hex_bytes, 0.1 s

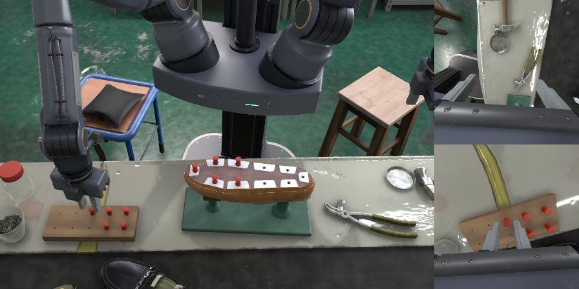R -293 826 562, 0 100 0, 97 0 -23, 25. L 434 630 650, 0 100 0, -4 0 -100, 110. Base. Camera 886, 0 74 67, 100 0 0

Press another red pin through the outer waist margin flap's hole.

802800861800800800C60800800800800800800000800800800
